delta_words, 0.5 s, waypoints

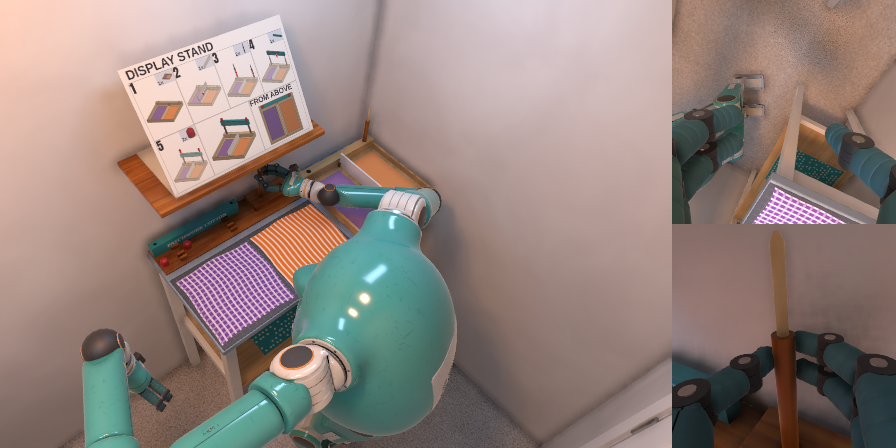R -146 1141 1116, -94 5 34, 34 0 94, 9, tips 0 -13 145, 12 12 146, -12 13 146. L -324 1122 398, 15 99 -1, -89 14 43, 60, tips 0 39 146, 12 -38 146, -12 -38 146. Base. Camera 1270, 7 77 63, 100 -8 0

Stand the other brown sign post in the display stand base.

R left 1 up 33 close 9t500517492i500486494m500486495 L right 0 open 1t500500500i500500500m500500500 B500500500
